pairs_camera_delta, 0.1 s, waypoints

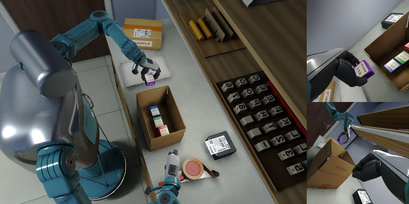R 80 238 938, 9 -8 99, 20 -97 -10, 0, tips 15 41 124, 21 51 126, 5 49 125. L -20 -128 1129, -12 56 82, -95 18 -27, 43, tips 16 -17 124, 21 -75 125, 4 -76 125. Base. Camera 1161, 4 -49 -87

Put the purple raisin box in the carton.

R: position x=+0 y=+0 z=-1 rotation rx=-0.4 ry=+0.2 rz=+0.5 thumb thumb_x=+0 thumb_y=+2 thumb_z=-1 index index_x=+0 index_y=-2 index_z=-1 middle middle_x=-1 middle_y=-1 middle_z=-1 | L: position x=+37 y=+74 z=-54 rotation rx=+0.0 ry=+0.4 rz=-0.2 grip=-14 thumb thumb_x=+1 thumb_y=-10 thumb_z=-1 index index_x=+0 index_y=+7 index_z=-1 middle middle_x=+0 middle_y=+4 middle_z=-1 | base forward=+0 left=+0 turn_left=+0.0
